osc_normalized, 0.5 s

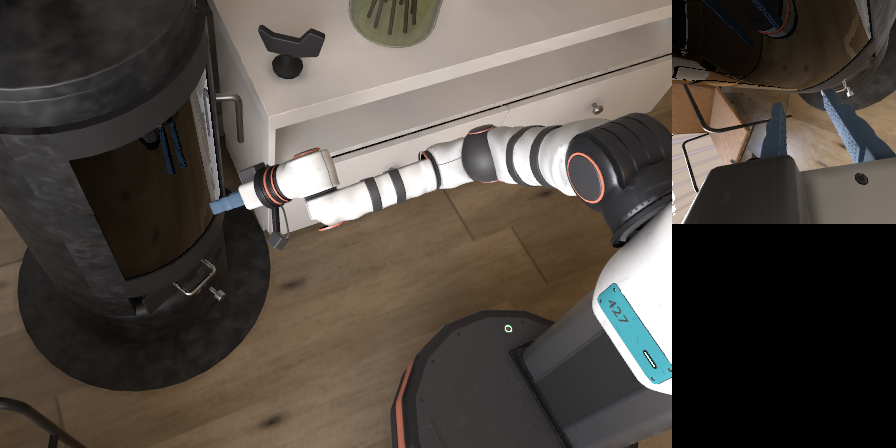R 462 -503 586, 64 -37 -67, -76 -41 -51, 46. Camera 589 57 1530, -28 -42 -87, -91 40 10

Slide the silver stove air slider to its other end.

[0.001, -0.001, -0.091, 0.000, 0.000, 0.000, 0.04]
